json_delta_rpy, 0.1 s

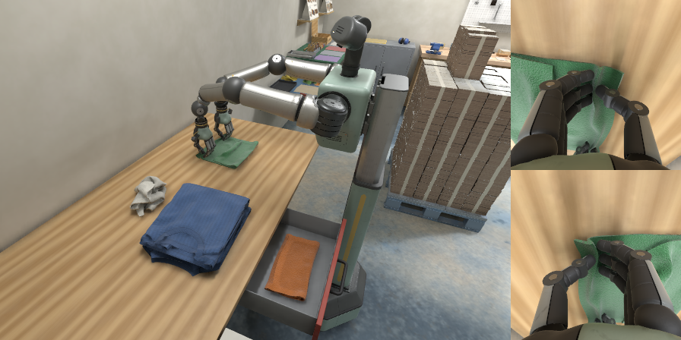R 663 -93 879, -4 -1 -100, -100 -3 4, 4, tips 0 -9 142, 23 11 145, 0 13 146, -23 10 145. L 660 111 880, -5 0 -100, 100 1 -5, 3, tips 0 9 141, 23 -11 145, 0 -12 145, -23 -11 144. Base. Camera -59 1190 1635, 32 -77 -55, -92 -40 3

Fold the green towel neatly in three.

{"right": {"grip": 0.00, "thumb": {"thumb_x": 0.0, "thumb_y": 1.8, "thumb_z": -0.2}, "index": {"index_x": 0.0, "index_y": -1.1, "index_z": 0.1}}, "left": {"grip": 0.00, "thumb": {"thumb_x": 0.0, "thumb_y": -1.8, "thumb_z": 0.3}, "index": {"index_x": 0.0, "index_y": 1.1, "index_z": 0.0}, "middle": {"middle_x": 0.0, "middle_y": 1.7, "middle_z": 0.1}, "ring": {"ring_x": 0.0, "ring_y": 1.2, "ring_z": 0.3}}}
